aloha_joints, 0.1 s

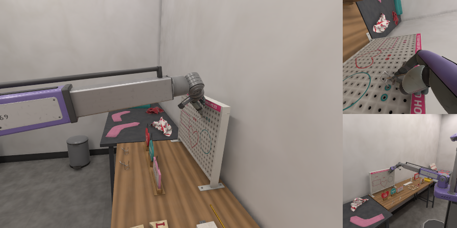R joints 12 98 277 44 -59 -104, 939 -66 349, 64 -13 -76, 32 94 11, 11, tips 23 45 120, 22 61 122, 4 83 123, -8 25 75, -17 29 66. Torso joints 694. Base. Camera 344 -616 567, 57 77 -29, 81 -58 6
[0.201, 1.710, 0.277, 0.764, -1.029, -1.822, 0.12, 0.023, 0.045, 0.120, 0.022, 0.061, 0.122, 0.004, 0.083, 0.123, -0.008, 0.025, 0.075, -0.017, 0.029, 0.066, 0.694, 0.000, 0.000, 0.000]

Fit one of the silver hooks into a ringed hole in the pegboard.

[0.198, 1.687, 0.254, 0.823, -0.914, -1.962, 0.00, 0.023, 0.050, 0.118, 0.021, 0.056, 0.121, 0.004, 0.083, 0.123, -0.008, 0.025, 0.075, -0.017, 0.029, 0.066, 0.694, 0.000, 0.000, 0.001]
